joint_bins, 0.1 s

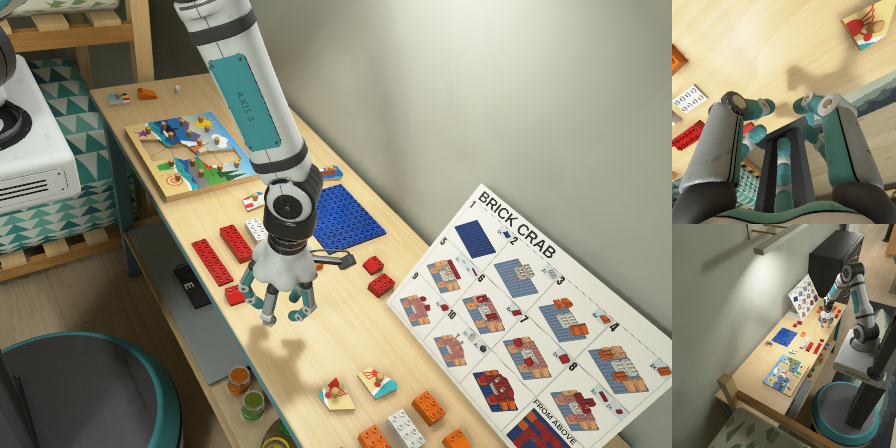R joints 44 37 116 1 27 132, 396 -319 94, 1 1 -100, -100 -5 -1, 47, tips 0 -31 147, 30 -10 147, 18 25 146, -19 25 147, -29 -10 146. Torso joints 715. Base. Camera 68 -768 792, 51 55 -67, 81 -56 16

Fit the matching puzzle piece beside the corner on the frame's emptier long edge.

136 135 115 127 135 132 75 128 128 128 128 128 128 128 128 128 128 128 128 128 128 128 128 128 128 128
